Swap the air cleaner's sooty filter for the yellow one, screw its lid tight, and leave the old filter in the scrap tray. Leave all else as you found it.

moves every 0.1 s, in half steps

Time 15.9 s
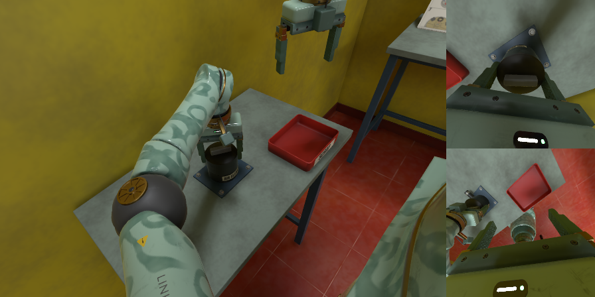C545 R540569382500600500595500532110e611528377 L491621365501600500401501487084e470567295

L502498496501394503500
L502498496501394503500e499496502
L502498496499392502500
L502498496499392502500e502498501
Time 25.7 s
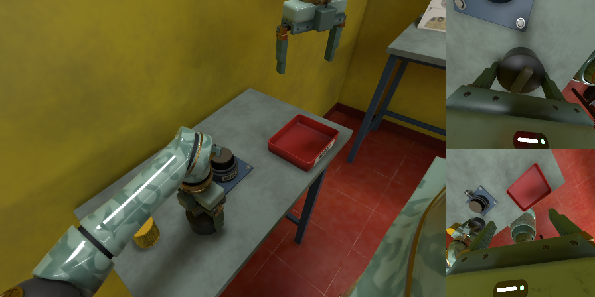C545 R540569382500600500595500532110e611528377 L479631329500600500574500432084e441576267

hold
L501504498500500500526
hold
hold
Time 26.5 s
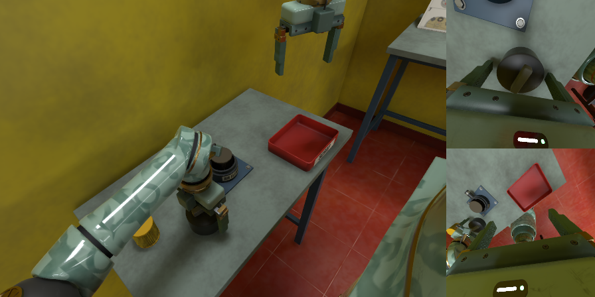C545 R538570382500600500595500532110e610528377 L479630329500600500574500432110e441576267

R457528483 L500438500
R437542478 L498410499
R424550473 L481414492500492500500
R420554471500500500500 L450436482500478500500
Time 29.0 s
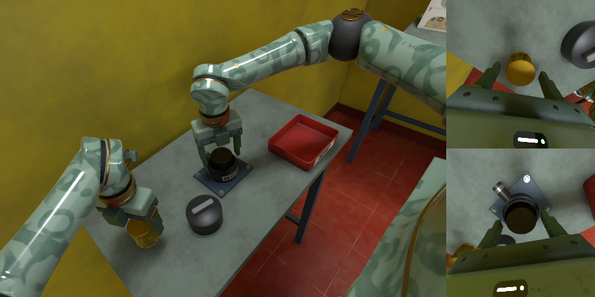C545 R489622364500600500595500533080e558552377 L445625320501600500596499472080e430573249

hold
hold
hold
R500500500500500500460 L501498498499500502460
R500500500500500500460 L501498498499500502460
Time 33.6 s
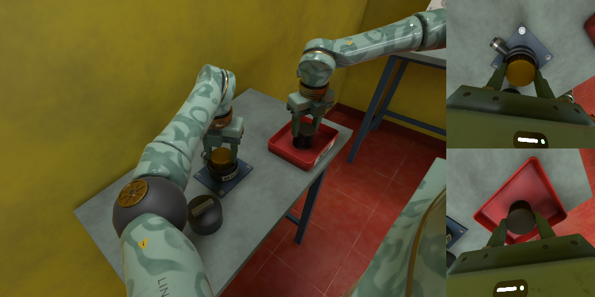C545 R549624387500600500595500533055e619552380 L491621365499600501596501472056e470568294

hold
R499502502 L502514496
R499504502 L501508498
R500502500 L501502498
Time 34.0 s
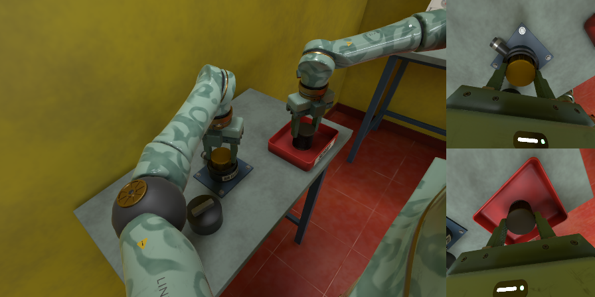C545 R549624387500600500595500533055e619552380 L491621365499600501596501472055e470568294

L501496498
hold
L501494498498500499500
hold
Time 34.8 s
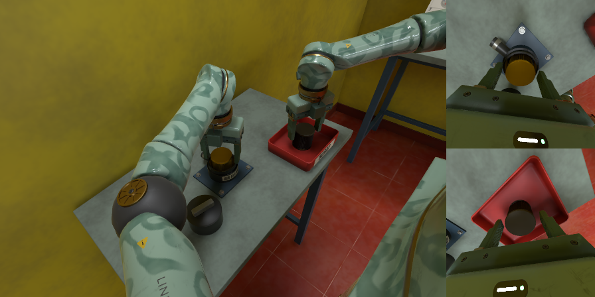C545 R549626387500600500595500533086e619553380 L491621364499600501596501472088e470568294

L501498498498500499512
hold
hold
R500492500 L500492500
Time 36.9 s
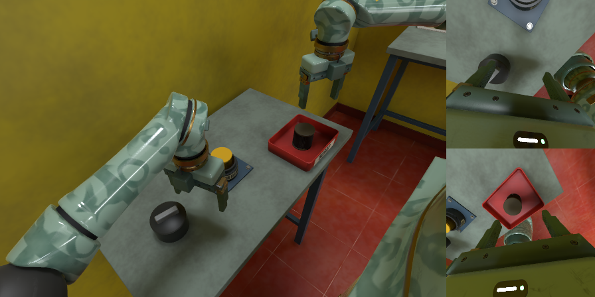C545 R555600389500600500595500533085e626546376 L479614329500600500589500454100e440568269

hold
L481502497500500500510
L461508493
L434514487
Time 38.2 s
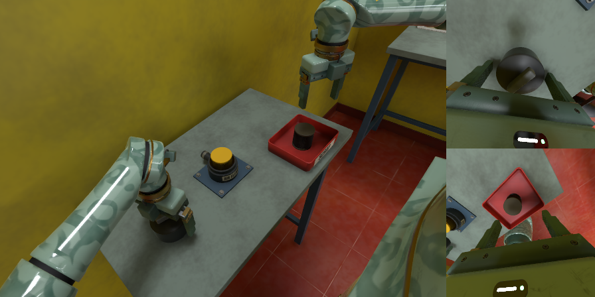C545 R555600389500600500595500533085e626546376 L458632326500600500589500454110e435577257

hold
L500498500500500500460
L500498500500500500460
L500498500500500500460
L501500498500500500460
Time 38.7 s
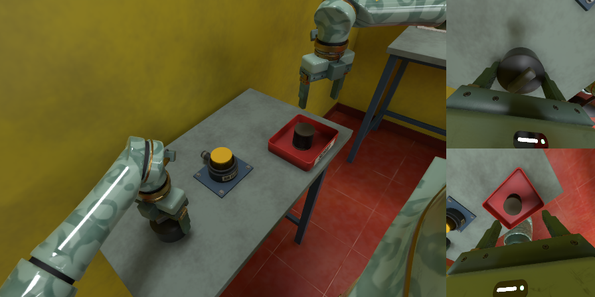C545 R555600389500600500595500533085e626546376 L458632326500600500589500454084e435577257

L501500498500500500490
L501500498500500500490
L500490500500500500490
L500476500
L502452501
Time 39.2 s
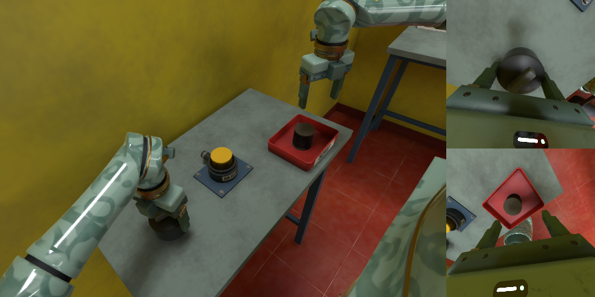C545 R555600389500600500595500533085e626546376 L458628326500600500589500454084e435575257

L503424499
L508412506500498500500
L520414522500496500500
L535432544500494500500
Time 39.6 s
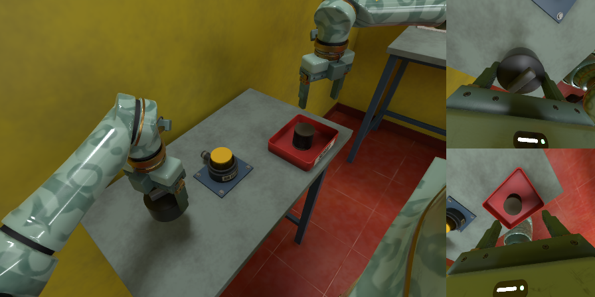C545 R555600389500600500595500533085e626546376 L461610330500600500590500456084e434565261

L551464561500492500500
L560488571500490500500
L562496574502488501500
L564500575502488501500
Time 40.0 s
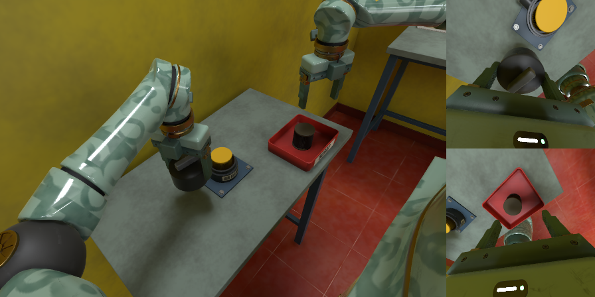C545 R555600389500600500595500533085e626546376 L475607345500600499593500463084e445561277

L564500575502488501500
L564502575502488501500
L560502573504490502500
L548510558504492500500
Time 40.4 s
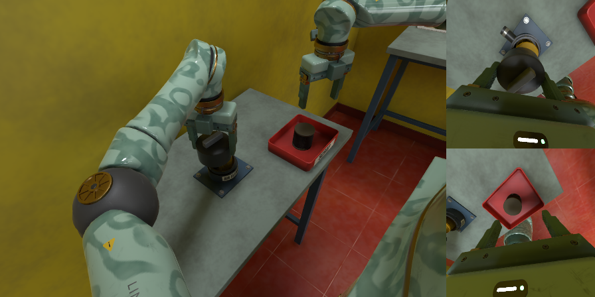C545 R555600389500600500595500533085e626546376 L488607361500600499596500471084e463560292

L528522533
L511522513502498501500
hold
L500502500
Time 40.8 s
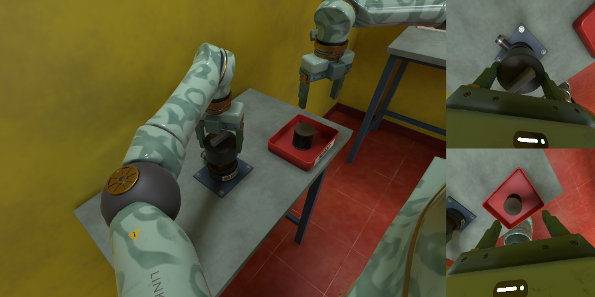C545 R555600389500600500595500533085e626546376 L491611364499600500596501472084e469561295

hold
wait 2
L500514500
L500528500
L500534500
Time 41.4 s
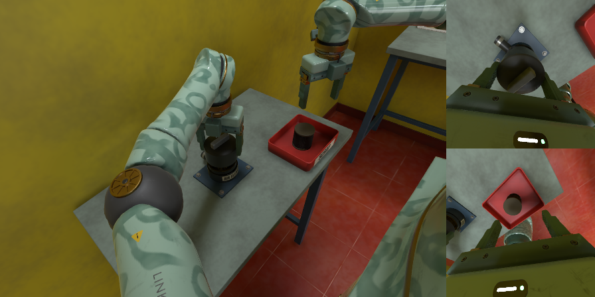C545 R555600389500600500595500533085e626546376 L491614364500600500596500472084e470563295

L498534499
L499528497
L501520498
hold
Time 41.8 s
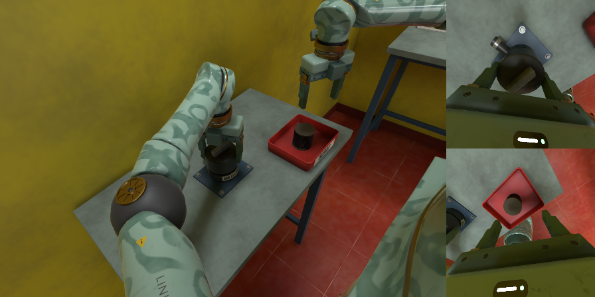C545 R555600389500600500595500533085e626546376 L491620364500600500596500472084e470567294

hold
hold
L500506500500528500500
L500506500500558500500
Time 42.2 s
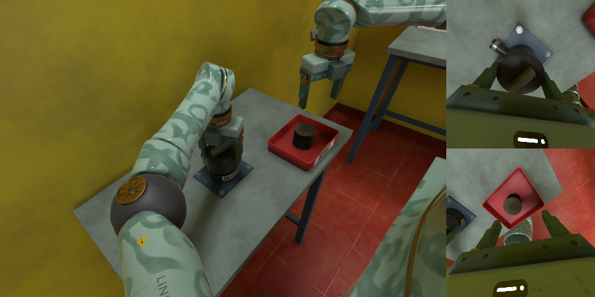C545 R555600389500600500595500533085e626546376 L491620364500600500591500459084e470567294

L500506500498582499500
L501506498498600499500
L501504498498608499500
L501504498497610501500e502496501
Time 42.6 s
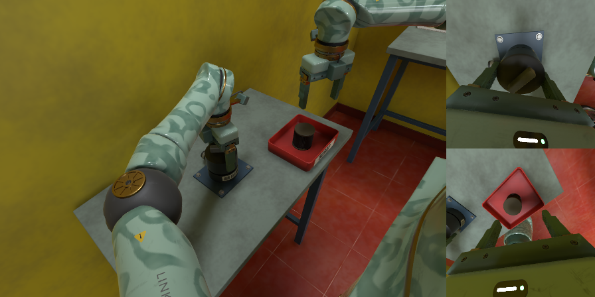C545 R555600389500600500595500533085e626546376 L491620364500600501538501408084e469564294

L501504498497608501500
L501504498497608501500
L501504498497610501500
L501504498497610501500
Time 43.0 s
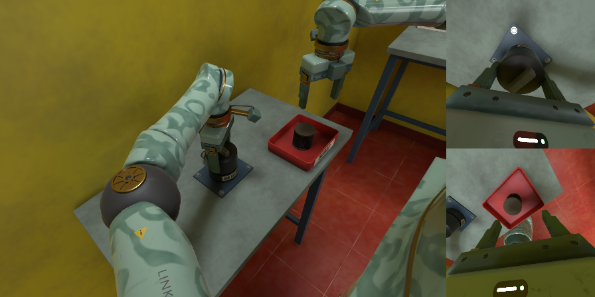C545 R555600389500600500595500533085e626546376 L491620364501600501458501409084e469562295

L501504498497608501500
L501504498497610501500
L501504498499608502500
L501502498498608504500
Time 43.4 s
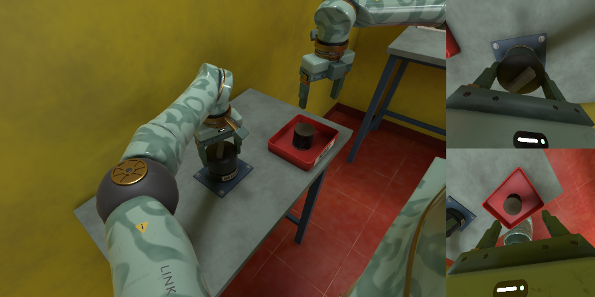C545 R555600389500600500595500533085e626546376 L491621364501600501405501469084e469559295

L501502498498610504500
L501502498498608504500
L501502498498608504500
L498502499498608504500
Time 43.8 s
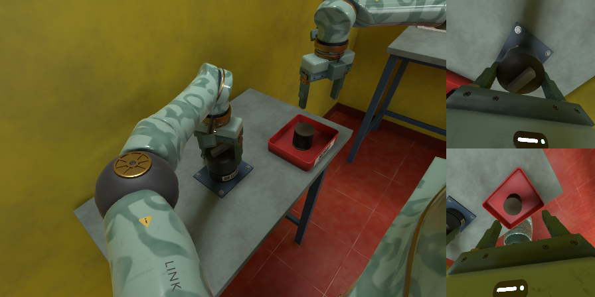C545 R555600389500600500595500533085e626546376 L491621364501600500413501549084e470557295

L498502499500610504500
L498502499501610503500
L500502500501608503500e502498501
L500502500501606503500
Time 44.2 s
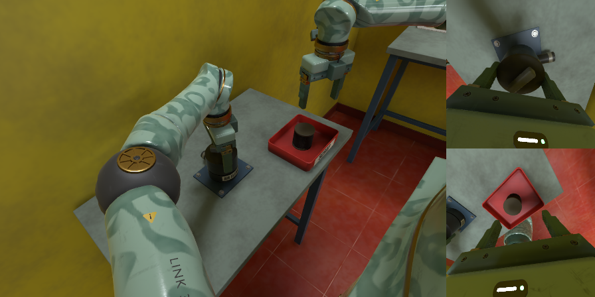C545 R555600389500600500595500533085e626546376 L491621364501600499468501595084e470555295

L500500500501606503500
L500500500501608503500
L500500500502608501500
L500500500502604501500
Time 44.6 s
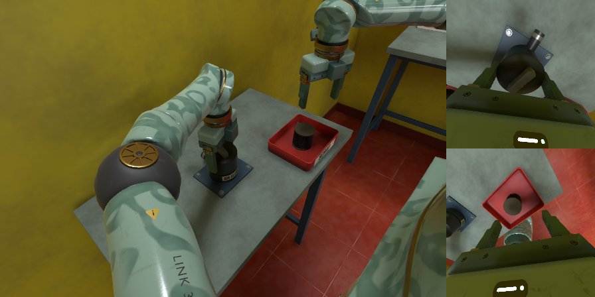C545 R555600389500600500595500533085e626546376 L491621364500600499547500588084e471554296

L500500500502586501500
L500500500500562500500
L500500500500530500500
L500500500500510500500
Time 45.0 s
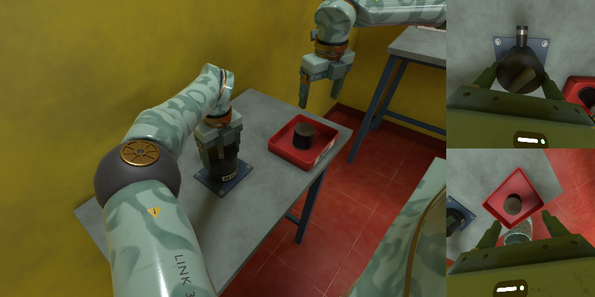C545 R555600389500600500595500533085e626546376 L491621364500600500583500556084e471553296

hold
hold
L500500500500500500514
hold
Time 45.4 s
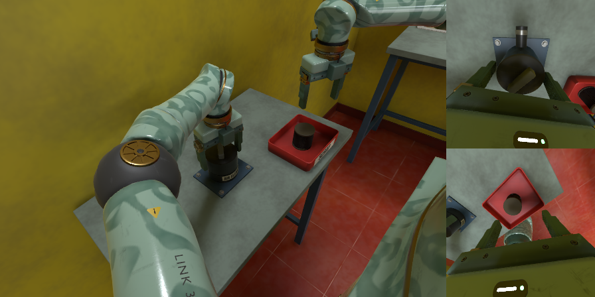C545 R555600389500600500595500533085e626546376 L491621364500600500583500556098e471553296

hold
hold
L501498498500494500500
L501498498500474500500
L500498500502450501500
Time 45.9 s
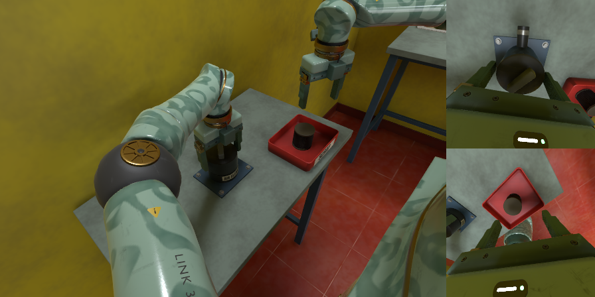C545 R555600389500600500595500533085e626546376 L491621364500600500578500563098e471553296

L500500500502426501500
L501500498501410498500
L499498497501404498500e494512499
L498498499500402500500
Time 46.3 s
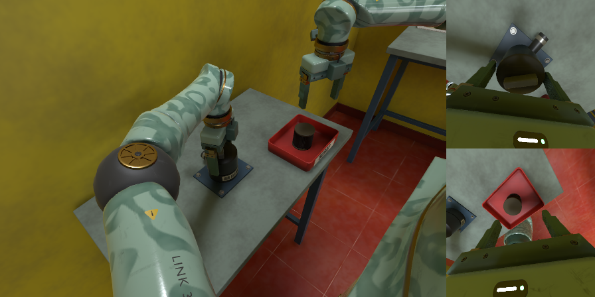C545 R555600389500600500595500533085e626546376 L491621364500600500524500597098e470555295

L500500500502402501500
L503500499502402501500
L501498498500400500500
L498498499500402500500
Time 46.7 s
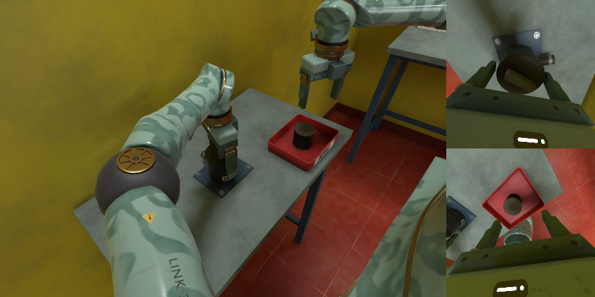C545 R555600389500600500595500533085e626546376 L491621364500600500451500587098e470556295

L501500498502402501500
L501500498502402501500
L500498500500402500500
L500498500500402500500
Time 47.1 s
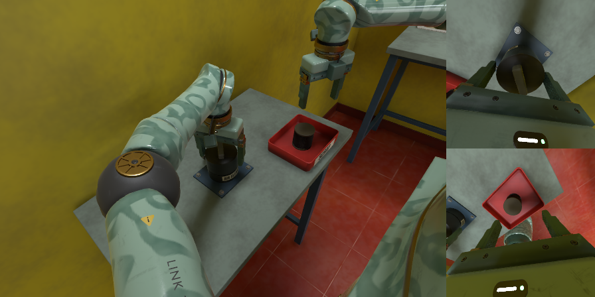C545 R555600389500600500595500533085e626546376 L491621364500600499404500529098e470557295

L501500498502402501500e495514497
L501500498503402499500
L501498498501402498500
L501498498500402500500
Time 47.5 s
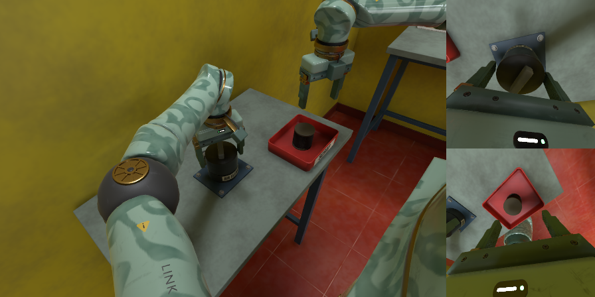C545 R555600389500600500595500533085e626546376 L491621364501600500410500455098e469560295

L501498498500402500500
L500498500500402500500
L500500500500404500500
L501500498502406501500
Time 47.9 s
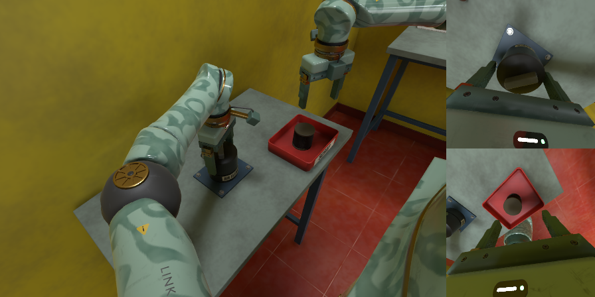C545 R555600389500600500595500533085e626546376 L491621364501600500465500406098e470561295

L501498498502422501500
L501498498500444500500
L500500500500470500500
hold
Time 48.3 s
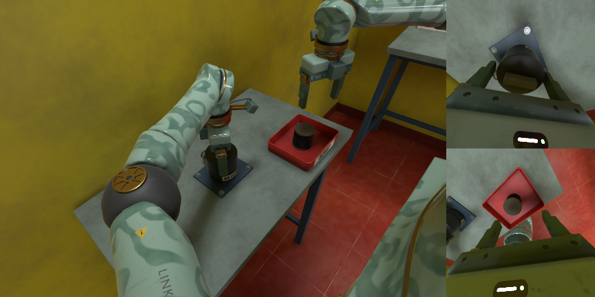C545 R555600389500600500595500533085e626546376 L491621364500600500509500400098e469562295

hold
hold
L501498498500500500460
L501498498500500500460
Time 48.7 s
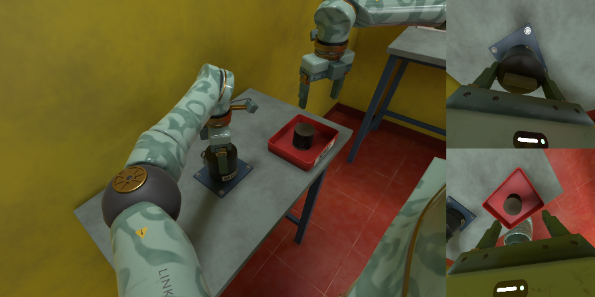C545 R555600389500600500595500533085e626546376 L491621364500600500509500400084e469563295

L501498498500500500460
L501498498500500500490
L501498498500514500490
L500498500500538500490e504502502
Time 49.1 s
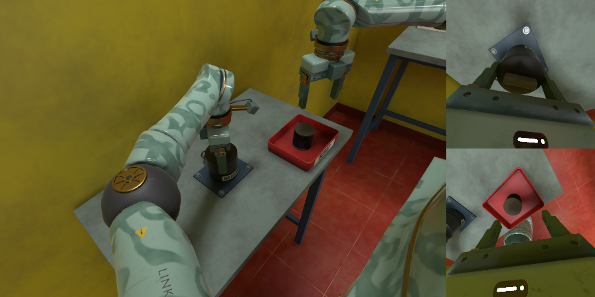C545 R555600389500600500595500533085e626546376 L491621364500600500501500400084e469562295

L500500500500564500500
L500500500500586500500
L500500500497596501500
L500498500497598501500
